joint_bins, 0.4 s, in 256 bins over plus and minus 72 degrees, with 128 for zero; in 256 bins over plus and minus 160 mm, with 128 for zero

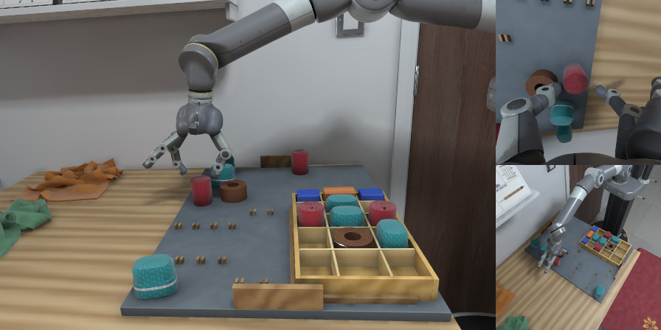R joints -2 72 13 42 -38 71 -14, 853 66 115, 14 -6 -99, 98 14 14, 63, tips 0 -44 175, 30 124 157, 0 42 178, -30 125 157. Torso joints 810. Camera 504 932 423, 23 -92 -31, -97 -22 -6

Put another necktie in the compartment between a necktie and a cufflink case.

129 130 129 127 129 127 127 106 128 128 128 128 128 128 128 128 128 128 128 128 128
